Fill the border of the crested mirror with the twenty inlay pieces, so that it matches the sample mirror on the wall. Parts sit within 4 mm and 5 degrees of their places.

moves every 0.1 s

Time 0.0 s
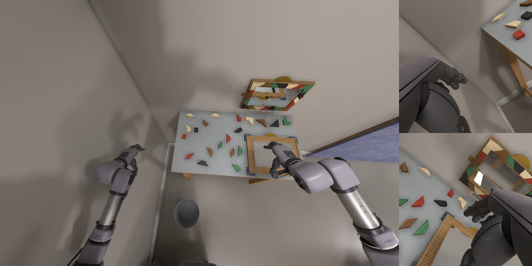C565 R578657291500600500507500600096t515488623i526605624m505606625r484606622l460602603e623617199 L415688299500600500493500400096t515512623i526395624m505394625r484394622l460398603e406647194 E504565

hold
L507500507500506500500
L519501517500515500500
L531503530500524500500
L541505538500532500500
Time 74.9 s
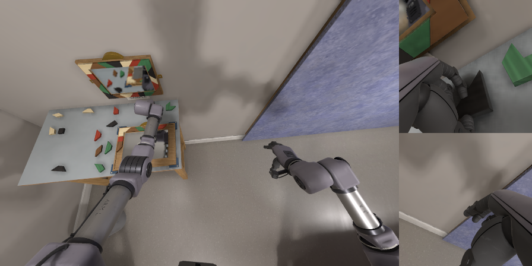C565 R578657291500600500507500600096t515488623i526605624m505606625r484606622l460602603e623617199 L425691377500600500528500404012t515473608i522436610m505456569r489460561l473462555e441628275 E504565

L497482495500503500500i499512494m500500497l500500498
L492476486500508500500m500500497r500499497l500499498
L485477471500515500500
L479480457500523500500m500500497r500499498l500499498
L476486448500528499500
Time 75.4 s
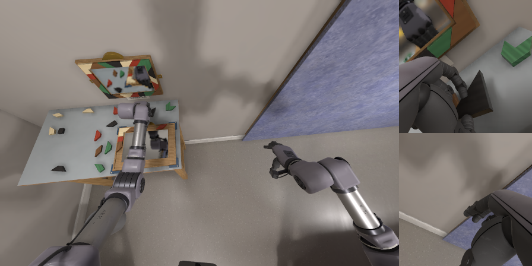C565 R578657291500600500507500600096t515488623i526605624m505606625r484606622l460602603e623617199 L418680363499600501503501400012t515473608i522436610m505456564r488459557l473461552e432639262 E504565

L474490445499530499500m500499498r500499498l500499498
L475493445499531499500
L474495444499531499500
L475498445499530499500
L474500444499531499500
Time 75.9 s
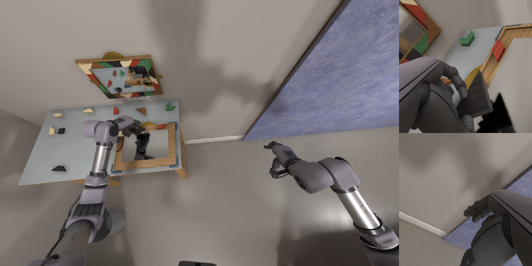C565 R578657291500600500507500600096t515488623i526605624m505606625r484606622l460602603e623617200 L406677337499600500455500411013t515473608i522436610m505455563r488458556l472460551e400642237 E504565

L475502446500530499500
L475505446499529499500
L474507444499530499500
L473508443499530498500
L476507449499527498500
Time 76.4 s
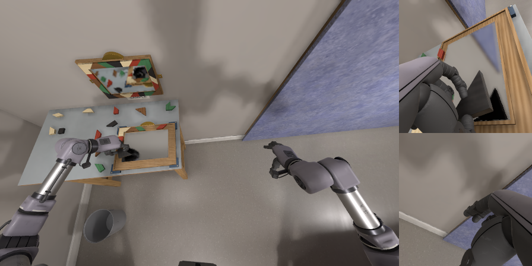C565 R578657291500600500507500600096t515488623i526605624m505606625r484606622l460602603e623617199 L393680308499600501415499448013t515473608i522436610m505455563r488458556l472460551e370619217 E504565

L480507458499522499500
L487505473500515499500
L493502487
hold
L499500501499500500500
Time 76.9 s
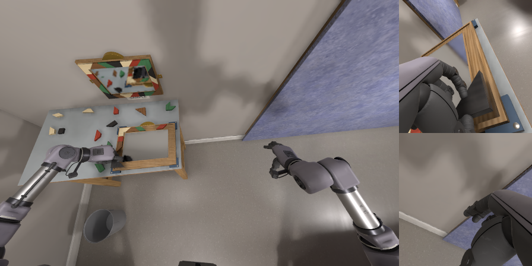C565 R578657291500600500507500600096t515488623i526605624m505606625r484606622l460602603e623617199 L387682295500600501405500469013t515473608i522436610m505455563r488458556l472460551e362606214 E504565

hold
L500500500
L499502500501500498500
L500506501503500495500
L500509501504500495500
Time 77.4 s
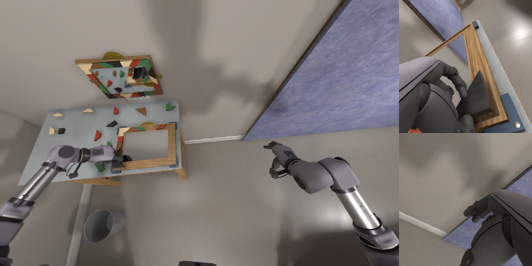C565 R578657291500600500507500600096t515488623i526605624m505606625r484606622l460602603e623617199 L388684296505600503405505469013t515473608i522436610m505455563r488458556l472460551e363608214 E504565

L500508500503500496500
L500508500502500498500
L500507500
L499506499
L498503498
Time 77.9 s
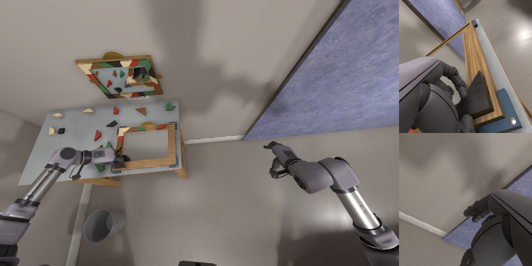C565 R578657291500600500507500600096t515488623i526605624m505606625r484606622l460602603e623617199 L387687296507600506405508469013t515473608i522436610m505455563r488458556l472460551e364611214 E504565

L498501498
hold
L499500499
hold
hold
L500502500497500503500t501494499i500507497
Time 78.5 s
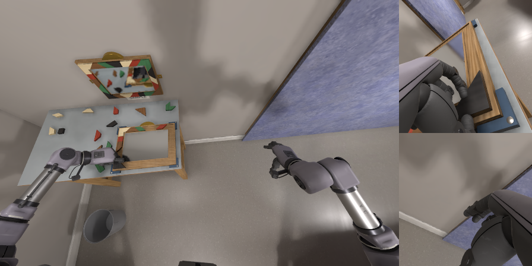C565 R578657291500600500507500600096t515488623i526605624m505606625r484606622l460602603e623617199 L387687295507600505405508469013t515473608i522436610m505455563r488458556l472460551e364611213 E504565

L500503501494500505500t500501500i500501500
Li500499500
L500501501t500501500
Lt500501500i500499500
L500499500t500502500i500499500
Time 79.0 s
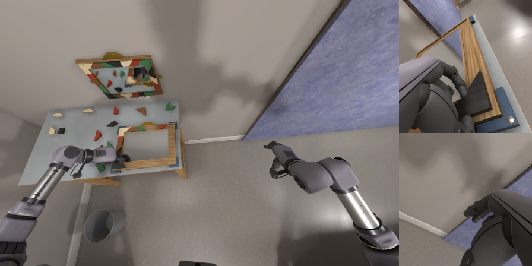C565 R578657291500600500507500600096t515488623i526605624m505606625r484606622l460602603e623617199 L387688295503600500405503469015t515475608i523435610m505455563r488458556l472460551e367615214 E504565

L500495500t500506502i501494500m500500501r500500501
L500491500t500509500i501489499m500501505r500501505l500501504
L500486504499500501500t500506500i501492500m500500506r500503506l501502505
L499484507499500502500t500502499m500500506r500502507l500502507
L500489506500500502500m500500506r500501505
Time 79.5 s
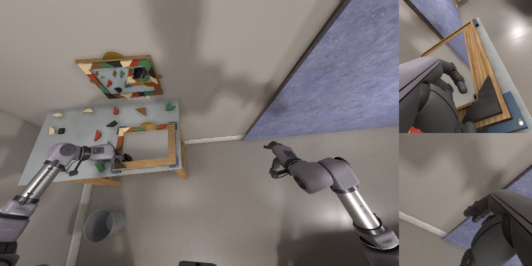C565 R578657291500600500507500600096t515488623i526605624m505606625r484606622l460602603e623617199 L387682297501600500405500469027t515483608i523425610m505456570r489460563l473463557e364611215 E504565

Lm500501505r500500504l500500503
hold
Ll500500501
L498500501
L488498506
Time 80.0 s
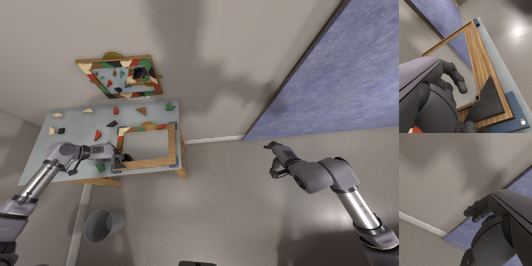C565 R578657291500600500507500600096t515488623i526605624m505606625r484606622l460602603e623617199 L387682297500600500405500469027t515482608i523425610m505457574r489460566l473462559e364610216 E504565

L475495513
L462494521500499500500
L454495525500498500500
L451499527500498501500
L452503527500498501500
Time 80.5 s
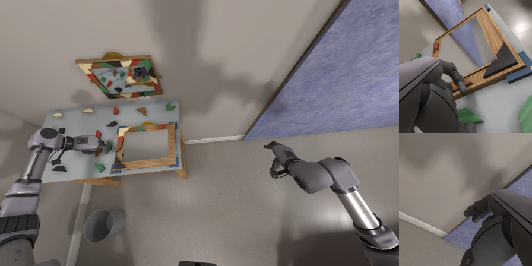C565 R578657291500600500507500600096t515488623i526605624m505606625r484606622l460602603e623617199 L364680309500600500406500467027t515482608i523425610m505457574r489460566l473462559e369615229 E504565

L460506523
L469506517
L483504509
hold
hold
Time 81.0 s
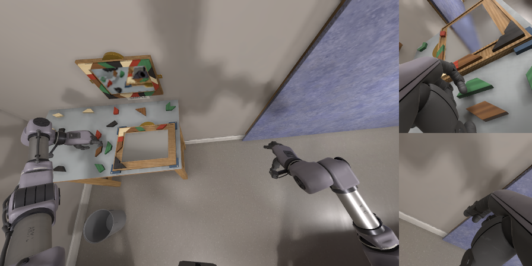C565 R578657291500600500507500600096t515488623i526605624m505606625r484606622l460602603e623617199 L354682315500600500406500466026t515482608i523425610m505457574r489460566l473462559e377615249 E504565

hold
hold
hold
L499500500
hold
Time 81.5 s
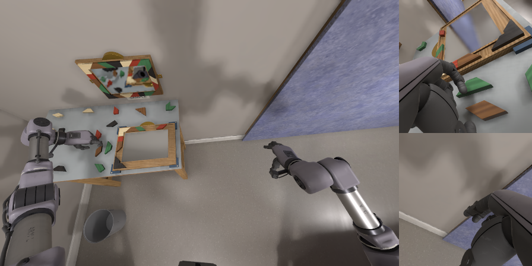C565 R578657291500600500507500600096t515488623i526605624m505606625r484606622l460602603e623617199 L354682315500600500406500466026t515482608i523425610m505457574r489460566l473462559e377615249 E504565

hold
hold
L496498498499505502500t500503501i500497500
L493497496499511505500t500506505i500494505
L493497497499513507500t500509510i500491509
L493499496498513507500t500511513i501490513
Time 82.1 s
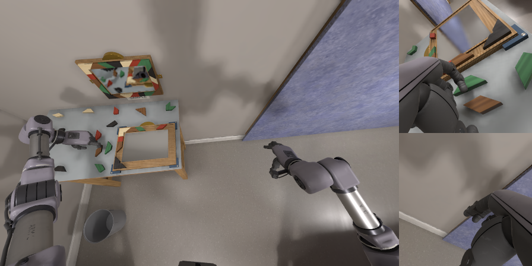C565 R578657291500600500507500600096t515488623i526605624m505606625r484606622l460602603e623617199 L351681314494600499403494478035t515488613i524419615m505457574r489460566l473462559e379615252 E504565

L495504497498508504500t500507510
L498508499i500497505
L500510500
L500509500
L500507500t500501500
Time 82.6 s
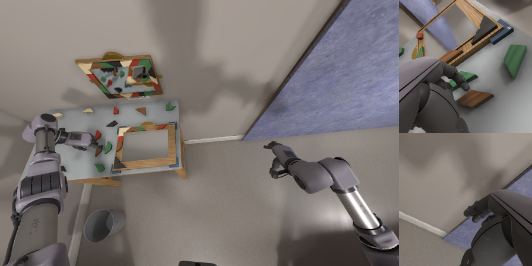C565 R578657291500600500507500600096t515488623i526605624m505606625r484606622l460602603e623617199 L349685313490600498402490485046t515495623i524412625m505457574r489460566l473462559e382613258 E504565

L498505500
L493503499
L493501500e506474526
L496499500e504482518
hold
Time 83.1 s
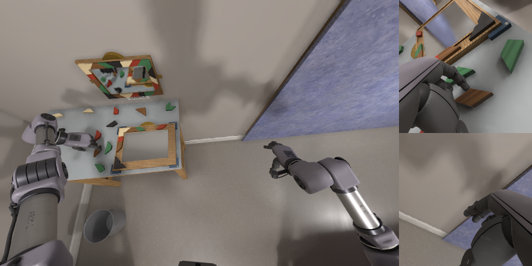C565 R578657291500600500507500600096t515488623i526605624m505606625r484606622l460602603e623617199 L347686313490600499402490485047t515496623i524412625m505457574r489460566l473462559e384606266 E504565

hold
hold
L498496502t500499498i500502497e495512484
L500491501t501495493i500505493e490522471
L502488498t501492489i500508489e490517472
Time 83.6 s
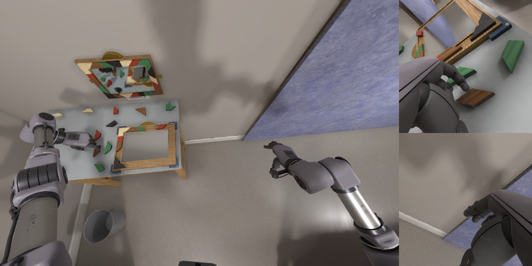C565 R578656291500600500507500600096t515488623i526605624m505606625r484606622l460602603e623617200 L347684313489599498402489485043t515494621i524415621m505457574r489460566l473462559e382610261 E504565

L502487499t500490487i499509488
L503492502501495498500t500493494i500502498
L505499503502491495500t500496500i500503499m500500499l500500499
L507503502502489494500t500500499i500500498m500500501l500500501
L506502504502489495500t500498498i500503496l500500501
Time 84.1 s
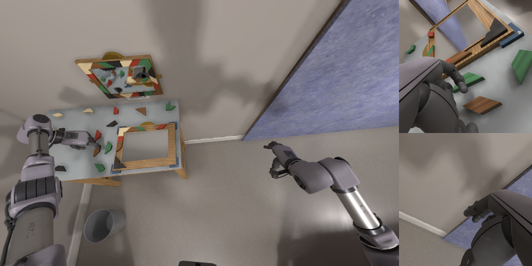C565 R578657290500600500507500600096t515488623i526605624m505606625r484606622l460602603e623617200 L349681314494600499403494476029t515484611i524422613m505457573r489460566l473462559e379613253 E504565

L504501503501491496500t500498497i500502497m500500501l500500501
L503501502501493496500t500498499i500502499m500500499l500500499
L502501501m500500499
hold
Lm500500501
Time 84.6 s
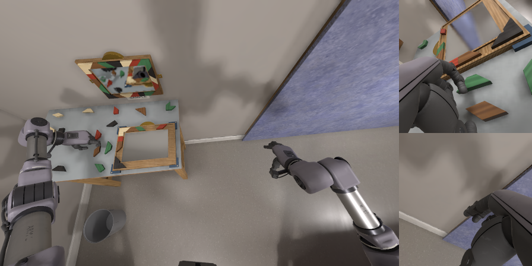C565 R578657291500600500507500600096t515488623i526605624m505606625r484606622l460602603e623617200 L351682315500600500406500465026t516482609i523425609m505457574r489460566l473463559e377614250 E504565

Ll500500501
L500502500t500498499i500502500
L502509496t500495499i500505500
L504515493t500495500
L504518493t500496500i500505500
L502517496i500505500
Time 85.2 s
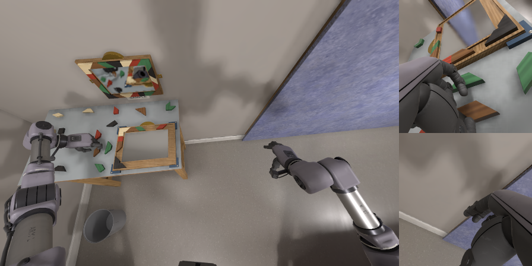C565 R578657290500600500507500600096t515488623i526605624m505606625r484606622l460602603e623617200 L352687313500600500406500465018t516477608i523430609m505457575r489460566l473463560e378616249 E504565

L501513499i500505500
L500508500t500499500i500505500
L500505500t500498500i500505500
L500503500t500497500i500502500
Lt500498499i500502499m500500499l500500499
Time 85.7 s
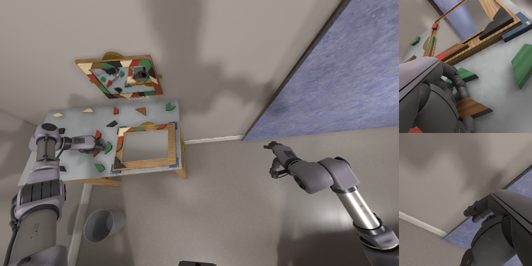C565 R578657291500600500507500600096t515488623i526605624m505606625r484606622l460602603e623617199 L353691312500600500406500465014t516475609i522436610m505457575r489460566l473463560e380616252 E504565

Lt501494498i500506497m500500497r500499498l500500498
Lt501490496i499510494r500500497l500500497
Li499510495m500500497r500500497
L500499500t501488497i499512495m500500497r500500497l500500498
L500493500m500500497r500500497l500500498
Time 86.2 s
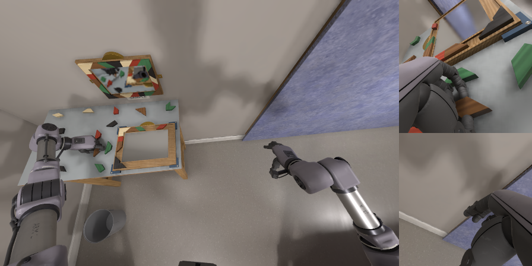C565 R578657291500600500507500600096t515488623i526605624m505606625r484606622l460602603e623617199 L353691312500600500406500465012t515474608i522437609m505457571r489460562l473462557e380616252 E504565

L500487500500498500500m500500497l500500498
L506483498500494501500t502488496i499512494m500500497r500499497l500500498
L515481495500490500500
L524482492501486499500m500500497r500499497l500499498
L532486491501480499500
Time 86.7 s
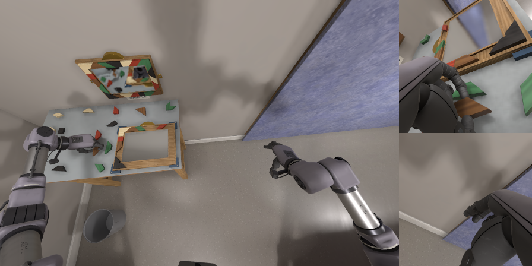C565 R578657291500600500507500600096t515488623i526605624m505606625r484606622l460602603e623617200 L358683311498600500412499452012t515474608i522437610m505456566r488459558l473462554e370616232 E504565

L540490489501475499500m500500497r500499498l500499498
L543493488501473499500
L539495488501474499500
L534497490501476499500m500499499r500499499l500499499
L532498490501477499500
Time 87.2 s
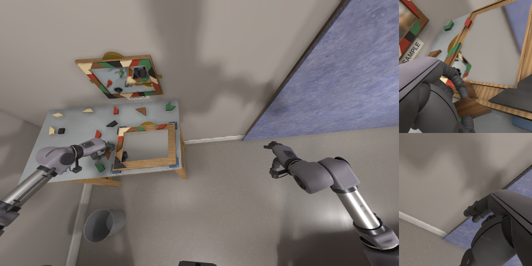C565 R578657291500600500507500600096t515488623i526605624m505606625r484606622l460602603e623617200 L378679305498600499442498418012t515473608i522437610m505456563r488458556l473461552e358597212 E504565

L531500488501477498500
L530501487501475498500
L527502487501474499500
L526504485501470500500
L527505482501465500500
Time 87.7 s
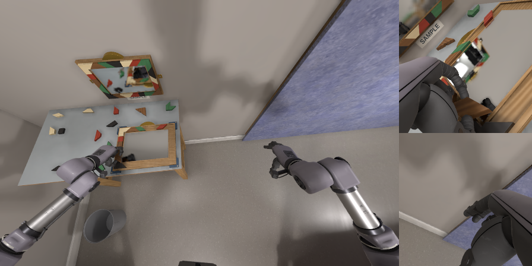C565 R578657291500600500507500600096t515488623i526605624m505606625r484606622l460602603e623617199 L393680298500600500486500401012t515473608i522437610m505456563r488457555l472460551e366611198 E504565

L524506482501467500500
L518506485500472501500
L510504491499482501500
hold
hold
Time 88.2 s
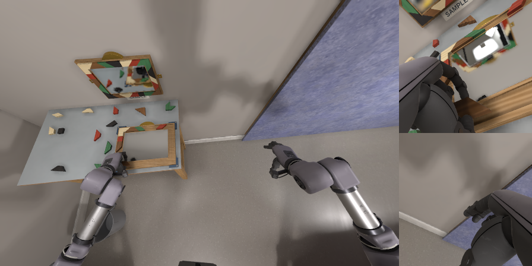C565 R578657291500600500507500600096t515488623i526605624m505606625r484606622l460602603e623617200 L401682291500600500527500404012t515474608i522437610m505456563r488457555l472460551e391636187 E504565

hold
hold
hold
L500505500505498500500
L500509500509498501500
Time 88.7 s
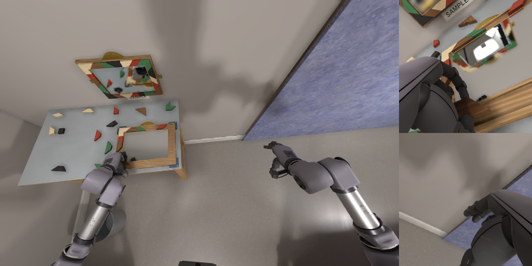C565 R578657291500600500507500600096t515488623i526605624m505606625r484606622l460602603e623617199 L401682292499600503528503404012t515474608i522437610m505456563r488457555l472460551e393637186 E504565

L501511499508499501500t503489496i499512493l500499499
L500509500506499501500
L499507500
L500507499501500500500
L500505498
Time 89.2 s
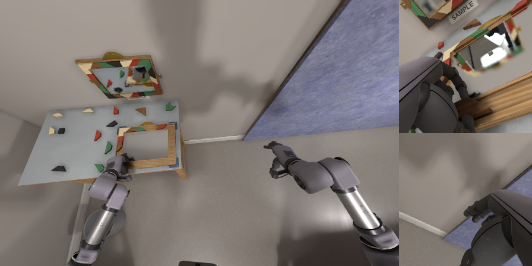C565 R578657291500600500507500600096t515488623i526605624m505606625r484606622l460602603e623617200 L401687291498599511529511405013t516474608i522437610m505456563r488457555l472460550e398639181 E504565

L500502497
hold
hold
hold
L500502501494500499500t501494498i499507497
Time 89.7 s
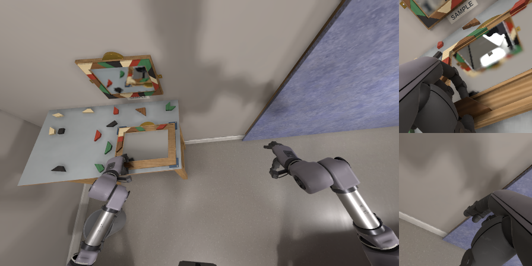C565 R578657291500600500507500600096t515488623i526605624m505606625r484606622l460602603e623617199 L401688291498599512529511405013t515474608i522437610m505456563r488457555l472460550e398638181 E504565

L500503502489500499500t500501500i500501500
L500502502492500499500i500499500
hold
Lt500501500
L500500500t500502500i500498500
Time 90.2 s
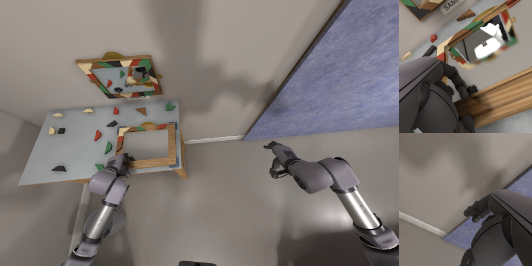C565 R578657291500600500507500600096t515488623i526605624m505606625r484606622l460602603e623617199 L401688291500600501529501404014t515475608i522435609m505456563r488457555l472460550e397640186 E504565

L500496500t500506500i500494500m500500501r500500501
L499491500t500509500i501488500m500501505r500502505l500501504
L496486500499500500500t500507501i501491500m500500506r500501505l500501505
L494484500t500502500i500496500m500500506r500501505l500501504
L495489500t500499500m500500506r500501505l500501504
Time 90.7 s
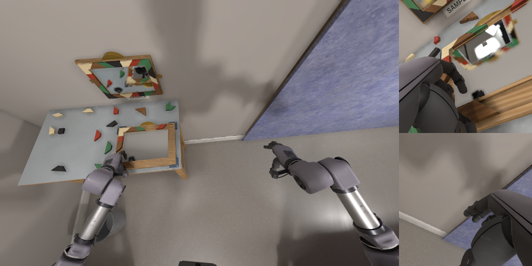C565 R578657291500600500507500600096t515488623i526605624m505606625r484606622l460602603e623617199 L400683291500600500529500404028t515484608i523425610m505456569r488458560l472461555e391636186 E504565

Lm500501505r500501505l500501504
Lr500501504l500501504
Lm500500502l500501502
E498500
E486498
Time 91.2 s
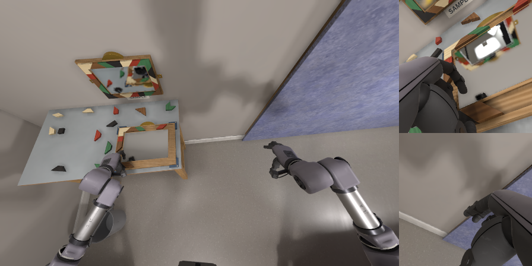C565 R578657291500600500507500600096t515488623i526605624m505606625r484606622l460602603e623617200 L399682291500600500529500404026t515482608i523425610m505457574r489460566l473462559e389635187 E504565

E463495
E433490
E403485
E376481
E354478
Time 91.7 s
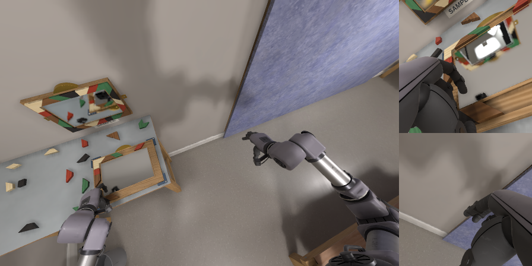C562 R553658315500600500471500596096t515488623i526605624m505606625r484606622l460602603e628618246 L386683251500600500561500421026t515482608i523425610m505457574r489460566l473462559e414635150 E483562

E341477
E337476
E341477
E354478
E374481
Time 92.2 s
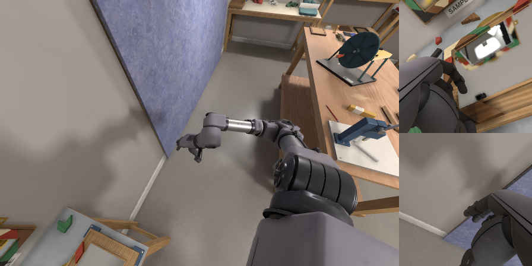C555 R477659329500600500409500542096t515488623i526605624m505606625r484606622l460602603e578620338 L412685162500600500600500493026t515482608i523425610m505457574r489460566l473462559e506637115 E435555

E402485
E435491
hold
hold
hold
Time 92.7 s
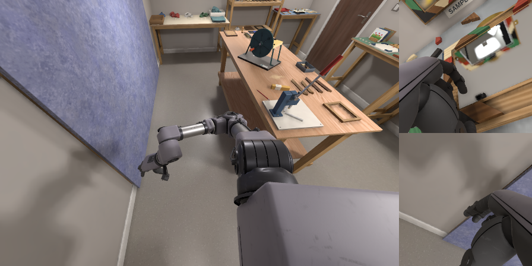C552 R445660315500600500400500508096t515488623i526605624m505606625r484606622l460602603e536621359 L443685136500600500596500528026t515482608i523425610m505457574r489460566l473462559e548638125 E414552

hold
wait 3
E506500
E522503
E547506
E575510
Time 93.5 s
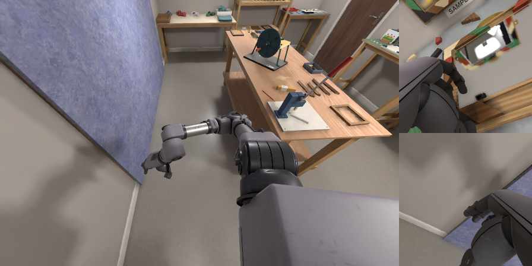C552 R450660318500600500401500515096t515488623i526605624m505606625r484606622l460602603e545620356 L437685140500600500598500522026t515482608i523425610m505457574r489460566l473462559e540638122 E418553

E604514
E629517
E650520
E663522
E670523
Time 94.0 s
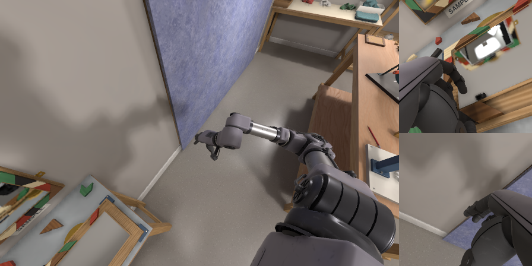C558 R513659330500600500432500573096t515488623i526605624m505606625r484606622l460602603e611619301 L391684200500600500590500456026t515482608i523425610m505457574r489460566l473462559e461636121 E457558

E672524
E668523
E655521
E637518
E613515
